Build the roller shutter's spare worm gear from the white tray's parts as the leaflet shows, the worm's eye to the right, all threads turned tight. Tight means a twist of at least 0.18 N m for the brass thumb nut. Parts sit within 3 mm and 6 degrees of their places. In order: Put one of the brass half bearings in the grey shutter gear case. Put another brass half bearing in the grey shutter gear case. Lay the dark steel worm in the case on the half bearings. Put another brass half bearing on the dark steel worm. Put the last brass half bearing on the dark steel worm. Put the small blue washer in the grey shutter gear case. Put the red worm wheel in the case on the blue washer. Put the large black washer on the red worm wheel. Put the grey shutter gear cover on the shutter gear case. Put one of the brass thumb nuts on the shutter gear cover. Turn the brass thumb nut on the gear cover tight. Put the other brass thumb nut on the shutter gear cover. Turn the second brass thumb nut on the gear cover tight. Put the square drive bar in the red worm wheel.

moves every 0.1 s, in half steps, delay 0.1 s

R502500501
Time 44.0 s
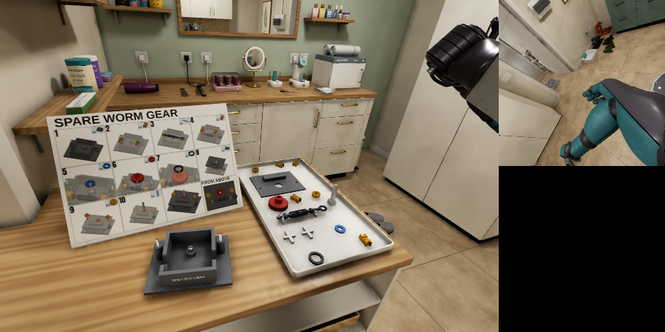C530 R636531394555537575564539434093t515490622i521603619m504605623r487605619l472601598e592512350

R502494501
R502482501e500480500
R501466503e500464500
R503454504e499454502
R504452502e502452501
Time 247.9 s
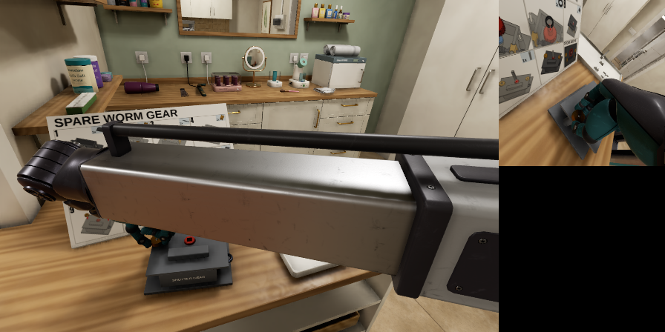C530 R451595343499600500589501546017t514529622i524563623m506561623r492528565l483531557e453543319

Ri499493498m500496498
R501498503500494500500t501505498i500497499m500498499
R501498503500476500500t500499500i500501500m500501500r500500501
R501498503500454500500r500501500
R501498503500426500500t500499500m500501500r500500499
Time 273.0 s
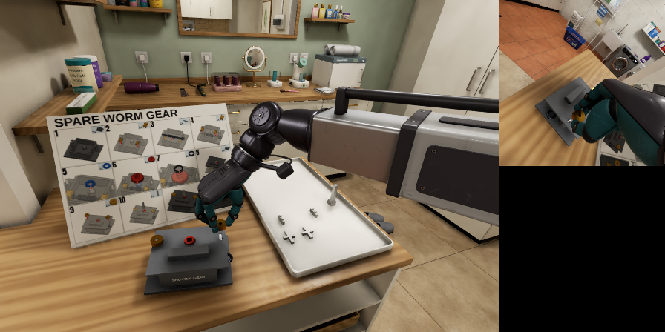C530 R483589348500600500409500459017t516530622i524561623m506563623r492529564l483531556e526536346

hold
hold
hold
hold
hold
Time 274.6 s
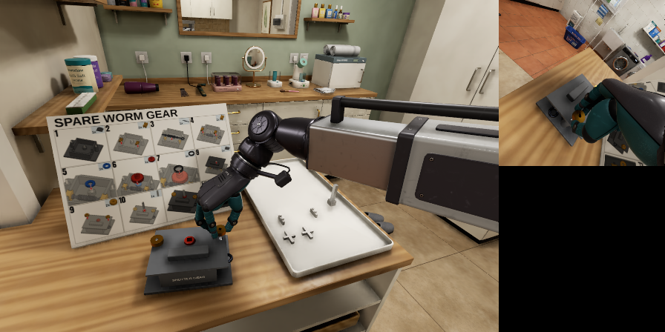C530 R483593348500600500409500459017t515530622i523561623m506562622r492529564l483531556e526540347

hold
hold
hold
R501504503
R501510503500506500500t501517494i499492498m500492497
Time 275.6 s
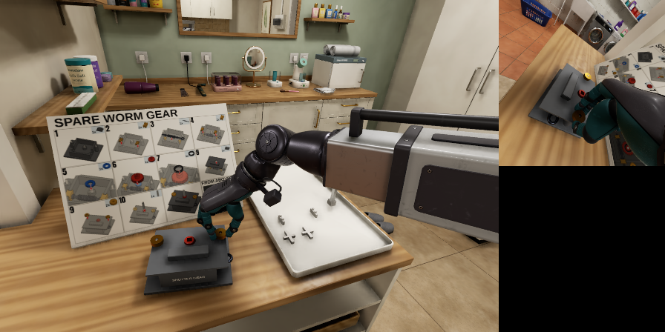C530 R483595348501600499400501509017t513530622i524561623m506563623r492529564l483531556e530541335

R500500500502600501500
R500500500502600501500
R500500500502604501500
R499500502503608499500t505514496
R499500502503608499500
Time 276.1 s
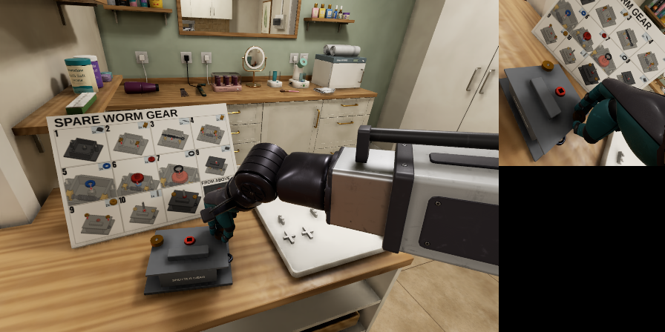C530 R483595349500600498442501581017t513530622i524561623m506564623r492529564l483531556e522541316

R499500502501608498500
R499500502501608498500
R499500502501608498500
R501500503501608498500t506514496m500492497
R501500503498610499500
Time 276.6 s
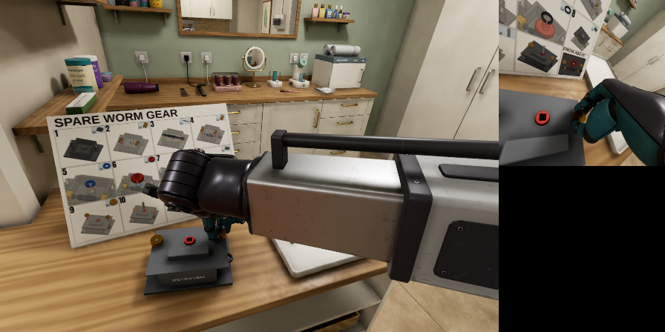C530 R483595349499600500547501588017t513530622i524561623m506564623r492529564l483531556e497542314

R501500503498606499500
R498500504499572497500
R498500504t505513496
R501500503498506499500
hold
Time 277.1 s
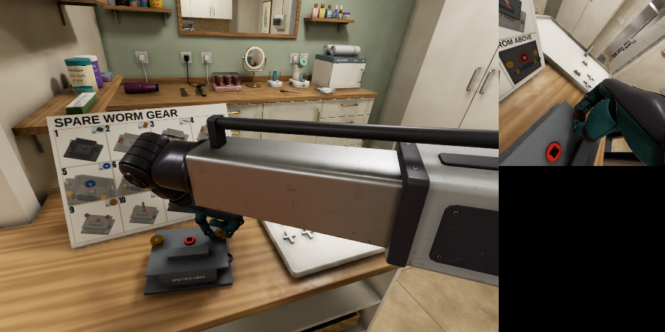C530 R483595349500600500594500535017t515531622i524562623m506564623r492529564l483531556e482542326

Rt503511496m500492497
R502498501t501505499i499498500m500497499r500500499
R504496500500498500500t499500500i500501500m500501500r500500501l499500500
R504496500500480500500t500499500r499500500l499500500
R504496500500458500500i500501500m500501500r500500499l501500500
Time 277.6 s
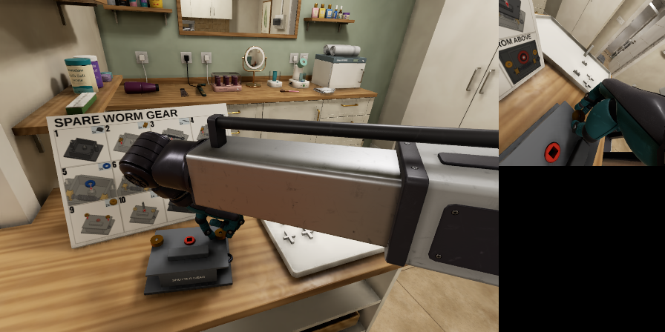C530 R483595349500600500593500537020t515529622i524563623m506565623r492529564l482531556e482542326

R504498500499430502500t500500499i500501500m500501500r500500499l501500500
R502498501499406502500t500499499i500502500m500503500
R502498501502392501500t499495500i500511501m500506500r500500503l500500502
R502498501502388501500t499491500i499509500m500508500l500500508
R502498501502388501500t500494500i500508499m500506500r499501509l500500506
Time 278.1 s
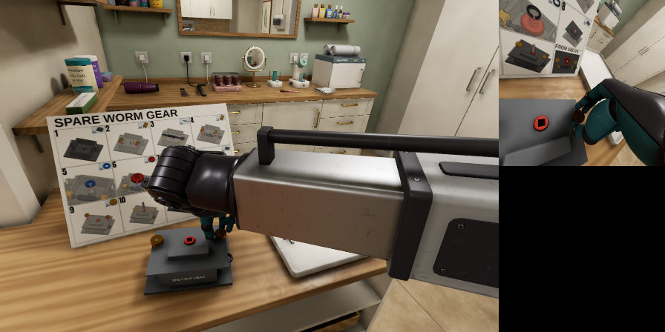C530 R483595349500600499540501592029t515526622i524569624m506569623r492529565l483531557e496541314

R504498502501390503500t500497500i500503499l500501507
R504498502501390503500i500501500l500500503
R502498501501390503500r500501503l500500505
R502498501501394503500i500499500r500501503l500500505
R503498504501400503500r500501503
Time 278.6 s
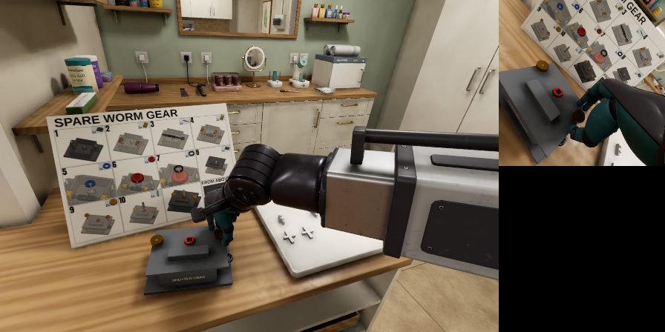C530 R483595348501600500442501581038t515521622i524574623m506574623r492530574l482531566e522541315

R504498505498402504500r500501503
R503498504498402504500l500501502
R501498503499398502500l500501502
R501500503497394501500
R501500503497390501500
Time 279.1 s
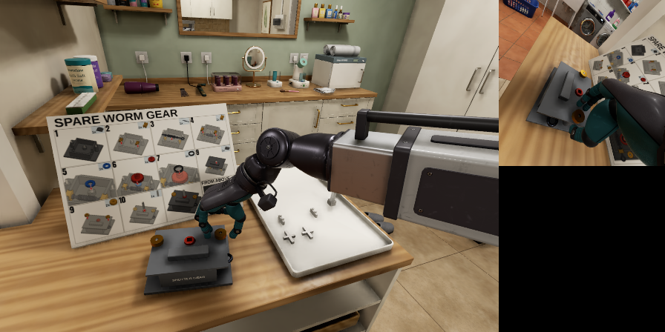C530 R483595348501600501400501501038t515521622i524573623m506574623r492531578l482532570e531541333

R501498503496388503500
R502498501496388500500t500503500i500498500m500498500
R502498501496388498500t500505499m500497499r500500499
R501498503498390499500t500501500i500499500m500499500
R501498503498390499500t500502500i500497500m500496500
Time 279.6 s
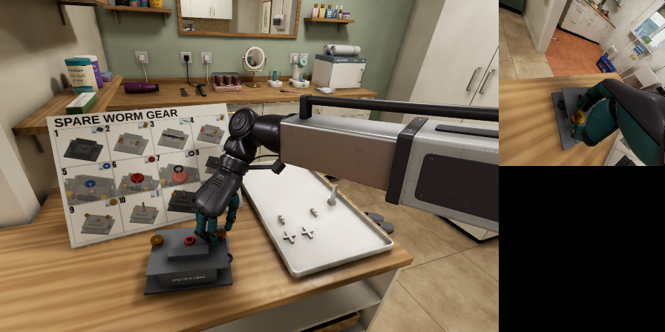C530 R483594348500600501448501414033t515524622i524572623m506572623r492531578l482532570e516541356

R502498501496406498500t500503500i500495500m500496500
R502498501496448498500t500504500m500495500
Rt500504500i500495500m500495500
Rt500504500i500495500m500495500
Rt500499500i500495500m500495500
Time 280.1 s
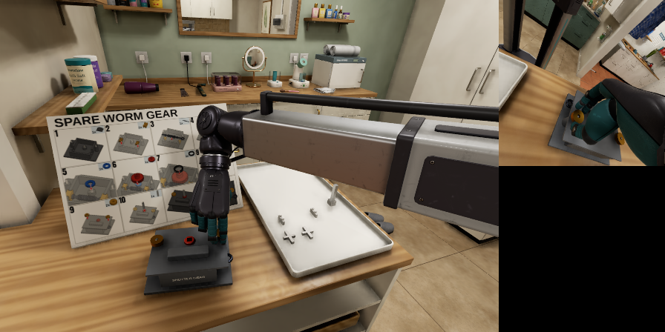C530 R483594348499600500499500400024t515527622i524566623m506566623r492531578l482532570e500542360

R501500503500502500500i500495499m500495500
R501500503500508500500i500495499m500495500
R504500502500516500500i499500500m500495500
R504498502500532500500t500502499i499501500m500499499
R501498503500566500500t501507498i499499499m500497498r500500498l500500499
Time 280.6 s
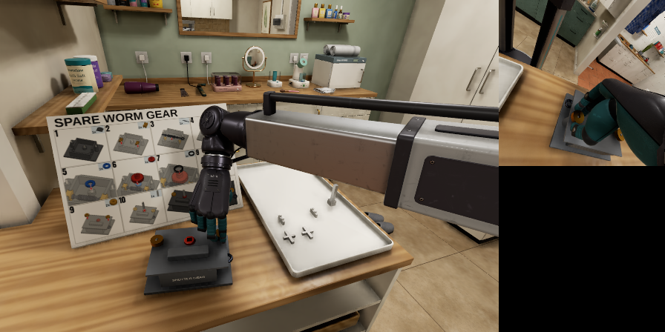C530 R483594348500600500490500400021t515525622i524562623m506561624r492531578l482532570e501542360

R502500505500592500500t501512497i500496499m500495497r500499496l501499497
R503500504499602502500t502513497i499494499m500493497l502499496
R504498502501604503500m500492497r500499496l502500496
R504498502502604501500r500499496l502500496
R504498502502604501500r500499496l501499496
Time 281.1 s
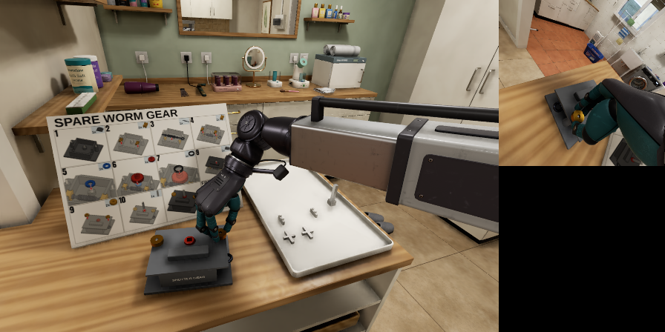C530 R483594349501600500418500443018t514529621i523562623m506561623r492530574l483531565e520541353

R504498502501604503500r500499496l501499496
R505498503501602503500r500499496l500499496
R505498503502602501500r500499496
R504498500502602501500t502510497i499494498r500499496l500500498
R503498499502600501500i499493498r500499496l501501498
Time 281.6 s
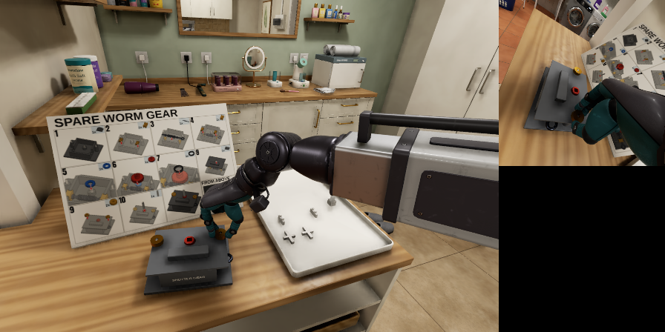C530 R483595349501600499406501535018t515529621i523563623m506561623r492529569l483530560e531541331

R503498499502598501500
R503498499503600499500r500500496l500501499
R503498499503604499500
R501498498503604499500
R500498500501602498500
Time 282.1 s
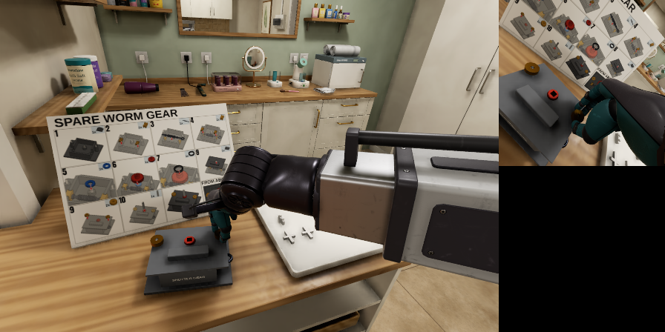C530 R484595349499600499464501593018t515529621i524563623m506561623r492528565l483531557e520541314

R502498501501604498500
R502498501501604498500
R500498500501604498500
R500498500499604497500
R500498500498604499500
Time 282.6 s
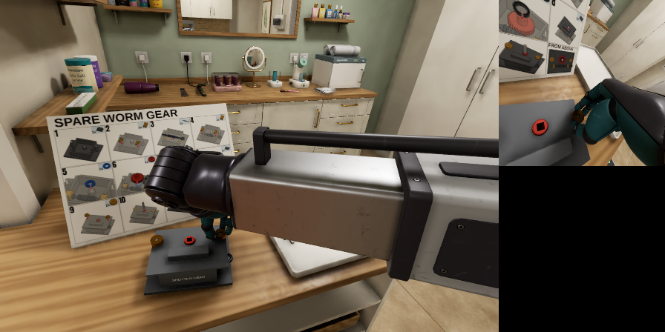C530 R484595349499600500564501577018t515529621i524562623m506561623r492528565l483531557e495541315

R500498500498590499500
R500498500499552497500
hold
R501498503
hold
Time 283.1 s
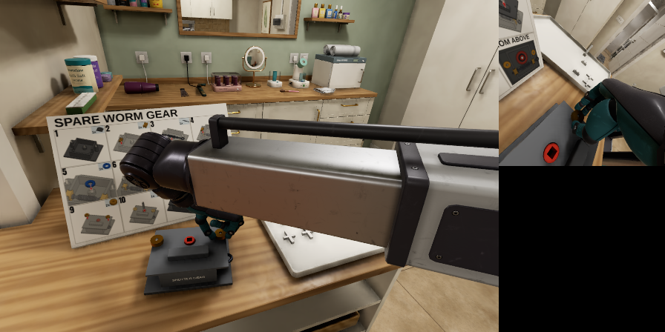C530 R484595348500600501594500535018t515529621i524562623m506561623r492528565l483531557e482542325

Rt502506498i499495499m500495498
Rt500501500i500499500m500499500r500500499
R501498503500492500500t500499500i500501500m500501500r500499500
R501498503500472500500r499500500
R501500503499448502500t500499500i500501500m500501500r500501500
R502500501499420502500t500499500i500501500r500501500
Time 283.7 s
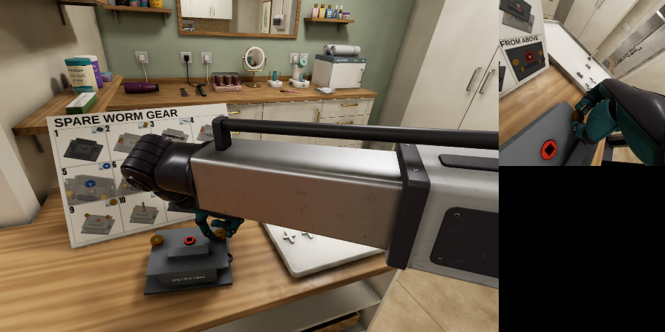C530 R484595349500600500588500548021t515527622i524564623m506563624r492528565l483531557e483542323

R502498501500398500500t500496500i500504500m500503499
R502498501500390500500t500493500i500508500m500510499r500500503l500499504
R502498501502390501500t500494500i500508500m500511499r499501507l500500504
R502498501501390503500t500497500m500507500r499501505l499501509
R504498502501390503500r499501503l500501505
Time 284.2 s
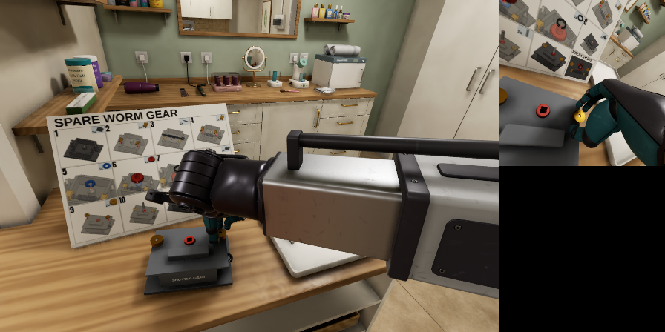C530 R483595349501600499512501599036t515521622i524572623m506573623r492529570l483531561e504541312

R504498502501390503500r500501503l500500506
R504498502501392503500r500501503l500500505
R503498504501396503500r500501503l500501505
R503498504499402502500r500501503l500501502
R501498503498404504500l500501502
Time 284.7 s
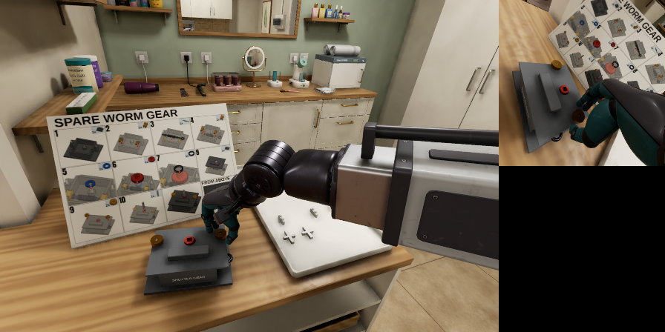C530 R483595349501600500429501570038t515521622i524573623m506574623r492531575l482531568e527541319

R501498503498400504500r500500502l500501502
R501498503497396501500
R501500503497394501500
R501500503496390503500
R502498501495388502500m500499500
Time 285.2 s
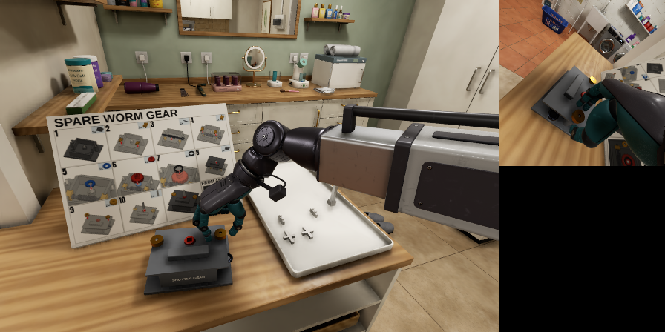C530 R483595349501600501401501483038t515521622i524573623m506574623r492531578l482532570e529541340

R502498501496388500500
R501498503498390499500t501505499i499498500m500497499r500500498l501500500
R501498503498390499500t500502500i500499500m500498500r500500499
R502498501496390498500t500504500i500496500m500495500l500500501
R502498501496422498500t500503501i500496500l500500501
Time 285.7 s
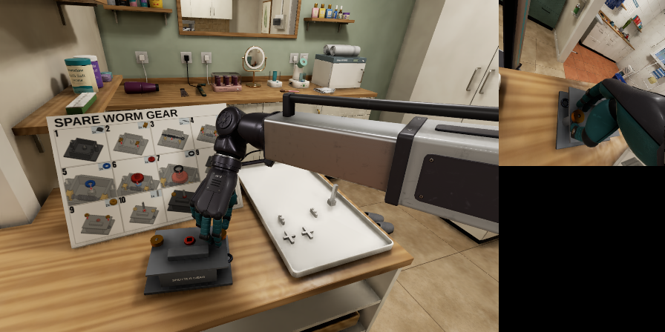C530 R483595348499600501465501406033t515524621i523572623m506572622r492531578l482532570e509542359

R501498503497466496500i500496500m500495500
Rt500503500i500496500m500495500
R504498502t500504500i500496500m500495500
R504498502500502500500t500504500i500496500m500495500
R502498501500504500500t500499500i500496500m500495500
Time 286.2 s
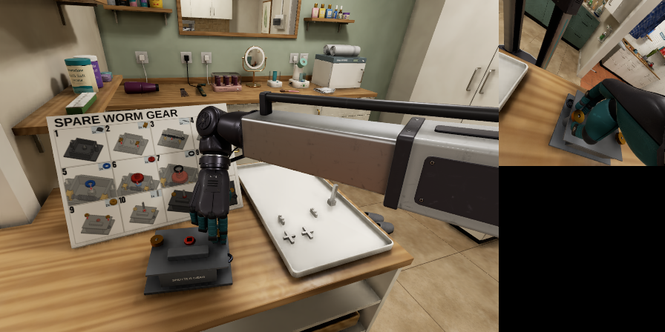C530 R483595348500600500499500400023t515527622i524566623m506564623r492531578l482532570e499542361

R502498501500510500500i500496500m500495500
R502500501500518500500i500496500m500501500
R501500503499546502500i500495499m500501500
R501500503499578502500t501505499i500499500m500497499
R503498504500598500500t501510498i499497499m500493498r500499498l501500498
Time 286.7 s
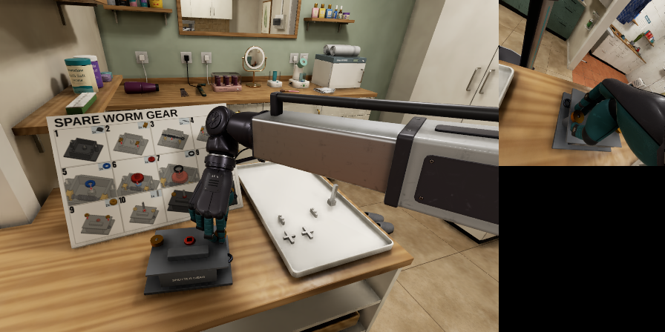C530 R483595348500600500481500402022t514525622i524562623m506563623r492531578l482532570e504542360

R503498504500604500500t502514497i498495499m500491497r500499496l502499496
R503498504501604503500t501513496i498493498
R503498504501602503500r500499496l502499496
R504498502502604501500i499493498r500499496l501499496
R504498502502604501500r500499496
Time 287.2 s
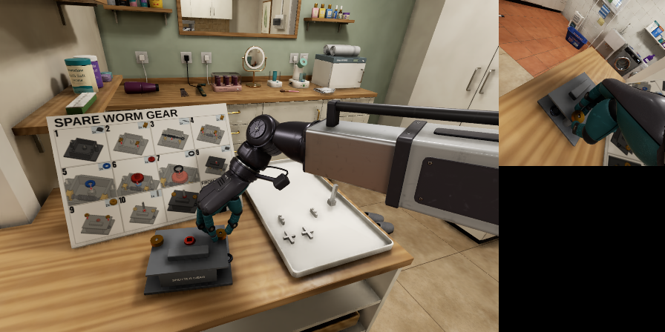C530 R483595349501600499406501467017t514529622i524562623m506561623r492530574l483531565e525541348

R504498502502602501500t502511497m499492497r500499496l501499496
R504498502502602501500r500499496l501500496
R504498502504602502500
R504498500504600502500r500499496
R503498499502598501500r500499496l500500498
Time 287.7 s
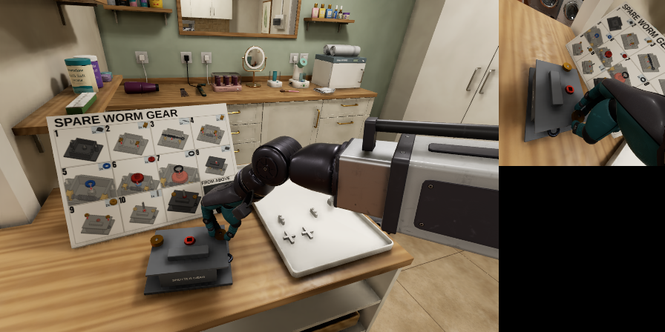C530 R483595349500600499419501558017t515529622i524562623m505561623r492529569l484530560e530541325

R502498501501600498500
R502498501503604499500
R502498501503604499500t501510497i498492498m500491496r500500497l500501499
R502498501501604498500
R502498501501604498500
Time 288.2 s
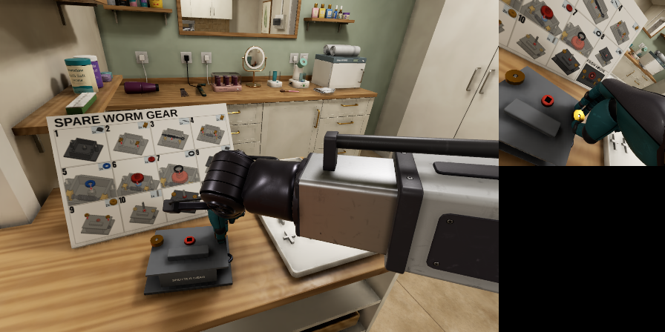C530 R483595349499600499500501600017t515530622i524562623m505561623r492528565l483531557e514541312

R502498501499604497500
R502498501499602497500
R502498501499602497500r499501498
R502498501499604497500
R500498500499578497500
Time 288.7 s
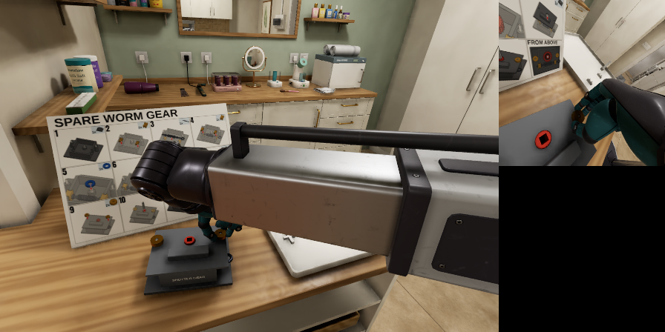C530 R484595349499600500576501565017t515529622i524562623m505561623r492528564l483531556e489542318

R500498500499534497500
R502498501498508499500
hold
Rm500493497
Rt501505499i499497500m500496499r500500499
Rt500499500i500501500m500500499r501500500
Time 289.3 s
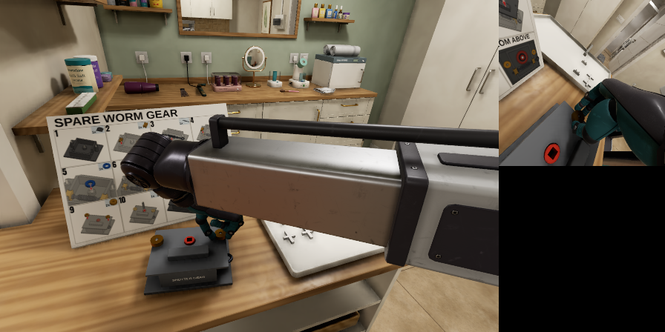C530 R484595349500600500594500535017t514529622i524562623m505561623r492528564l483531556e482542325

R502498501500484500500m500501500r499500500
R502498501500462500500t500499500i500501500r499500500
R502498501500436500500t500499500m500501500r499500500
R501498503500410500500t500498500i500502500m500501500
R501498503500394500500t500495499i500506499m500505499r500500501l500500501
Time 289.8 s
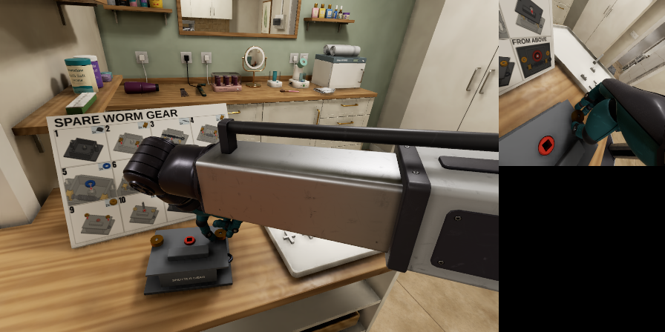C530 R484595349500600500585500552021t514527622i524564623m505563624r492528564l483531556e487542320

R502498501500390500500t500493500i500510500m500511499r500500503l500500506
R502498501501390503500t500495500i500508499r500502509l500500509
R501498503501390503500t501498500i500504500m501506500l500499508
R504498502501390503500i500501500r500501505l500501507
R502498501501388503500r500501503
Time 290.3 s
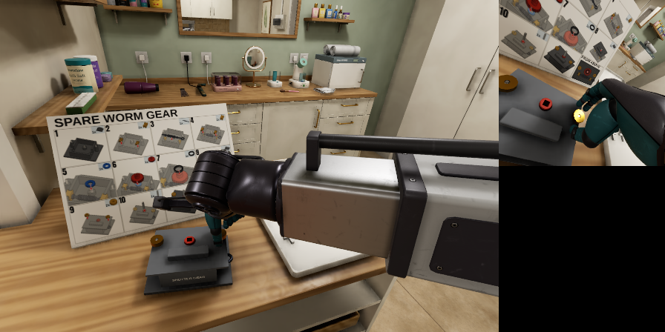C530 R483595349501600499503501600037t514521622i524573623m505573623r492529571l482531563e512541312

R502498501498394504500r500501503l500502505
R503498504498400504500r500501503l500501502
R503498504500402504500t500500501l500501502
R503498504498402504500l500500502
R503500504499400502500
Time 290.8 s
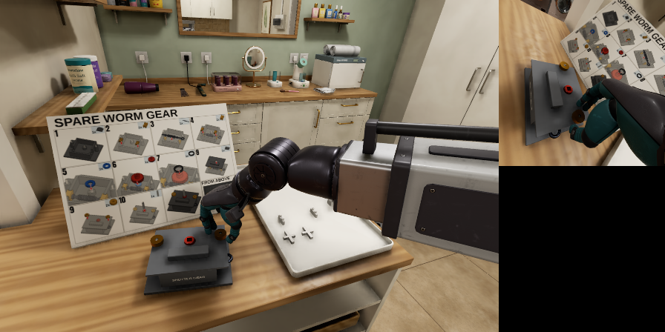C530 R483595348501600500413501550037t515521622i524573623m506574623r492531577l482532569e530541324

R501500503499396502500
R501498503497392501500
R501498503496390500500
R501498503496388500500t500502500i500499500m500498500
R501498503496388500500t500505499
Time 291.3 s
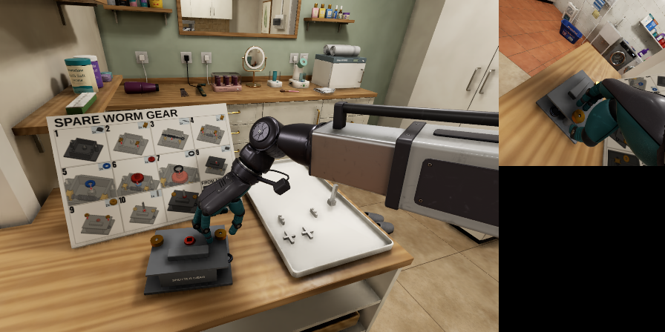C530 R483595348501600502411501455037t515521622i524573623m506574623r492531578l482532570e525541347

R501498503496390500500t500509498i499496500m500496499r500499497l501500497
R502498501496390498500t500503500i500498500m500497500r499500500l500501500
R502498501496400498500t500503500i500496500m500495500
R501498503496440498500t500497501i500496500
Ri500496500m500496500l501500501
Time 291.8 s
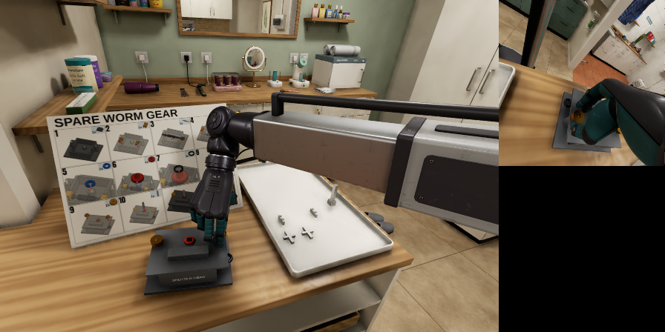C530 R483595348499600500490500400028t515526622i524570623m506569623r491531577l481532569e502542360

R502498501499496497500i500496500m500495500l501500501
Ri500496500
R502500501500502500500i500495500m500496500
R504500502500506500500i500495499m500495500
R503498504500514500500i500495499
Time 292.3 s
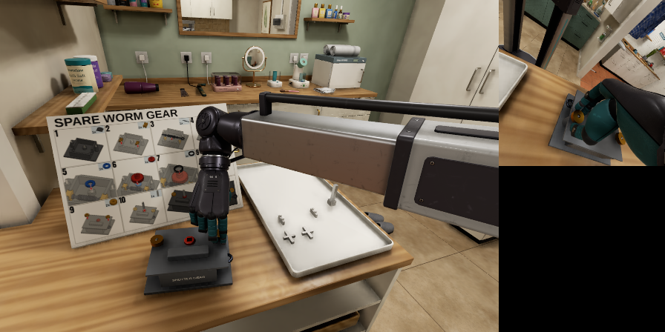C530 R483595348500600500499500400024t515525622i524564623m506563623r491531578l482532570e499542360

R501498503500528500500t500502500i500501500m501500500
R501500503500560500500t500507499i499499500m500498499r500500499l501500500
R503500504500588500500t501511497i499497499m499495497r501499496l501499497
R503498504501600503500t501514496i499494499m499493497l502499496
R503498504501604503500t501511497i499493499r500499496
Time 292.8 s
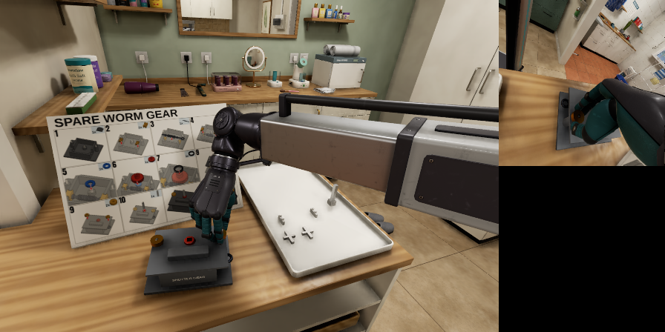C530 R483595348501600500458500409019t515528622i524562623m506562623r491531578l482532570e510542359

R504498502501604503500t502511497i499492499m500493498r500499496l502500496
R504498502501604503500r500499496l501499496
R503498504502604501500r500499496
R504498502502604501500m500493497r500499496l501499496
R504496502502602501500r500499496l501500496
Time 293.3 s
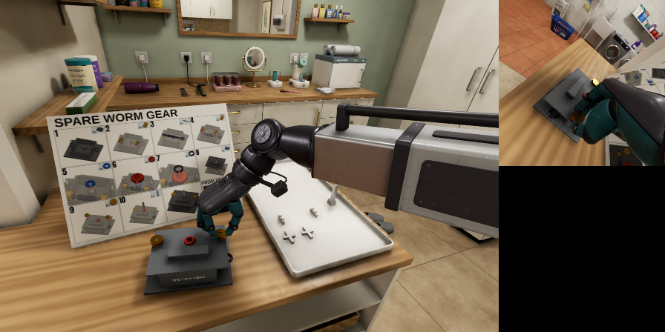C530 R483595349501600499401501484017t514529622i524561623m506561623r492529572l483530563e528541341

R504496502502602501500
R504498500502600501500r500499496l501500498
R504498500502598501500r500500496l500500498
R503496499502600501500
R503496499503602499500
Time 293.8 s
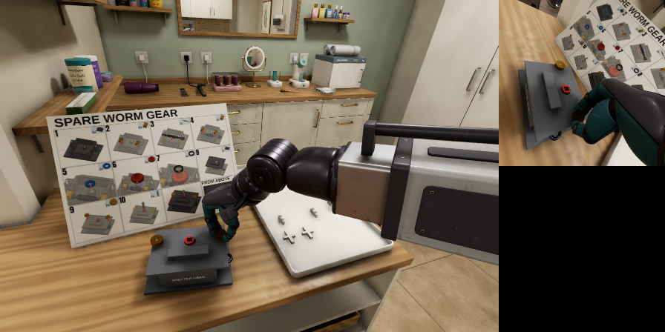C530 R483595349500600498429502570017t515529622i525561623m506561623r492528567l484530558e527541320

R503498499503604499500i498493498r500500497l500501500
R502498501503604499500
R502498501501604498500
R502498501501604498500
R502496501501604498500
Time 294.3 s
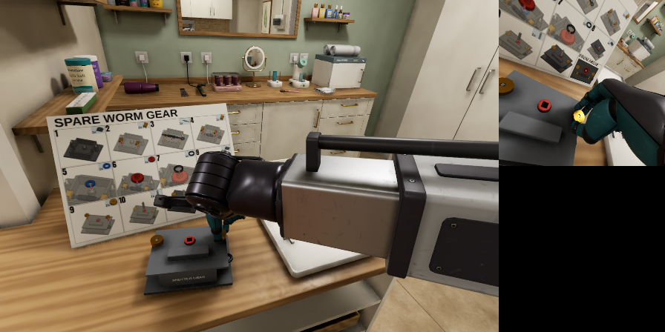C530 R484595349499600499517501599017t515529622i524562623m506561623r492528565l483531557e506542312

R502496501499604497500
R500498500498604499500
R500498500498596499500
R502498501499560497500
R501498503499522497500
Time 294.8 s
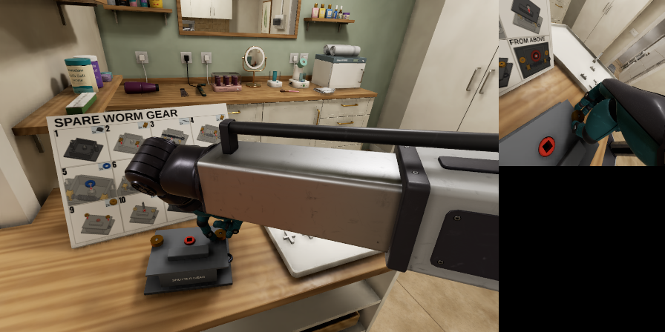C530 R484595349499600500590501544017t515529622i524562623m506561623r492528564l483531557e484542323

hold
hold
Rt502506498i499496499m500496498
R502498501500496500500t501500500i500501500m500501500r500499500
R502498501500476500500t500499500r500499500
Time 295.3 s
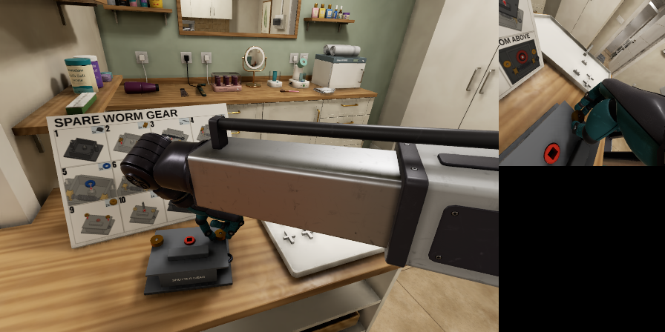C530 R484595349500600500594500535018t515529622i524562623m506561623r492528564l483531557e482542325

R501498503500452500500i500501500m500501500r500501500
R501498503500424500500t500499500r500501500
R501498503499402502500t500499500i500501500m500501500
R502498501500392500500t500495500i500505500m500505500
R502498501500390500500t500492499i500509500m500511499r499501505l499501504
